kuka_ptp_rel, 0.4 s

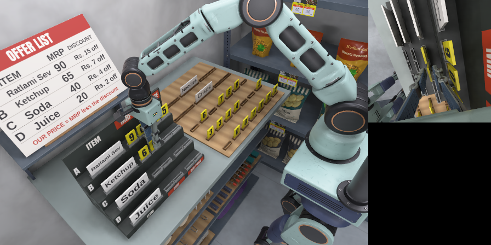R joints -17 40 23 84 -17 59 -47, 502 307 173, 0 0 -100, 100 2 0, 20. Torso joints 432. Base. Camera -25 639 847, 52 -48 -70, -75 -66 -10

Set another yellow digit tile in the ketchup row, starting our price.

PTP_REL {A1 3.20, A2 -5.13, A3 1.07, A4 1.44, A5 1.82, A6 3.47, A7 -2.85}
